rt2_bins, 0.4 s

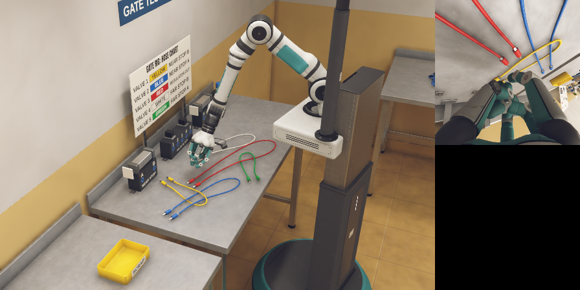R 461 360 935, 6 54 -84, 9 83 54, 14, tips 0 19 114, 13 -4 147, -14 -15 88, 2 -4 130, -13 -4 147. Base. Camera -714 1765 2131, 51 -69 -52, -80 -60 0

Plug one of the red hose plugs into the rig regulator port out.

0 125 129 98 128 128 121 208 128 128 128 128 128 128 128 128 128 128 128 128 128 128 128 128 128 128
